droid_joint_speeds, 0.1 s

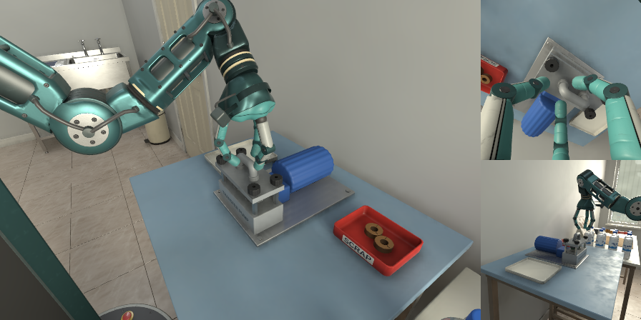R joints -46 32 92 -43 -110 -119, 450 284 184, 1 0 -100, -81 58 0, 37, tips 0 -27 152, 24 14 152, -23 13 152. Torso joints 781. Base. Camera 590 -107 435, -32 79 -52, 94 34 -6

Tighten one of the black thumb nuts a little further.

[-0.13, -0.01, 0.03, 0.17, 0.23, -0.45, 0.75, 0.000, 0.000, 0.000, 0.000, 0.000, 0.000, 0.000, 0.000, 0.000, 0.000, 0.000, 0.000, 0.00]
